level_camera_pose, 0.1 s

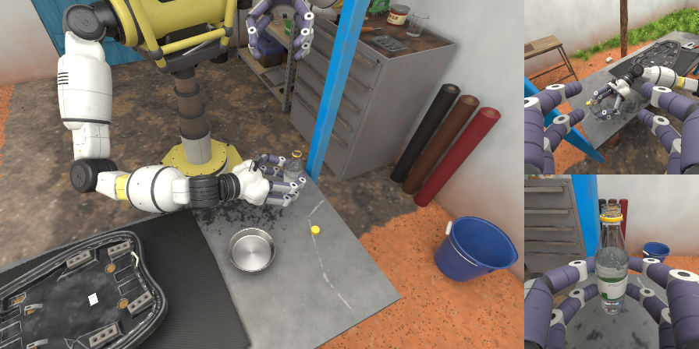R 132 755 661, 82 32 48, 51 -1 -86, 49, tips 29 -37 234, 29 38 234, -29 38 234, -29 -37 234. L 60 392 872, -13 47 -88, -97 11 21, 109, tips 29 67 234, 29 -68 234, -29 -68 234, -29 67 234. Camera 868, 3 75 66, 100 -4 0
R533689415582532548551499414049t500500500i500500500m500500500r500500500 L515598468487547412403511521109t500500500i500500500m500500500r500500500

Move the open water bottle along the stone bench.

R525689413586531541543500410034t500513496i500483495m500482495r500516496 L515598468487547413403512520110r500501500
